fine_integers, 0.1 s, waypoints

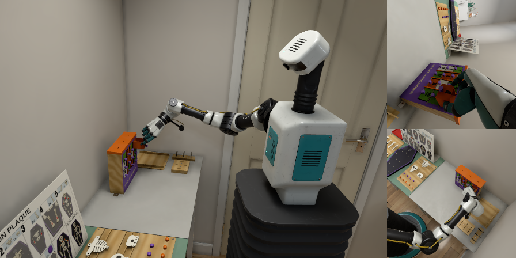R 542 -517 202, 72 -11 -69, 15 99 0, 24, tips 15 20 124, 15 73 125, 6 45 63, -10 43 56, -22 42 51. Base. Camera 391 795 831, -7 -92 -39, -100 5 5
54153,-51678,20207,1783,23266,-729,2420,1480,1987,12431,1513,7344,12527,645,4470,6295,-999,4325,5560,-2193,4192,5115,0,0,0

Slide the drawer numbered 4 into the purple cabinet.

55760,-51839,20079,1853,23275,-711,944,1596,3566,12123,1681,5802,12223,646,4421,6321,-1031,4270,5573,-2129,4105,5182,-17,-65,-5
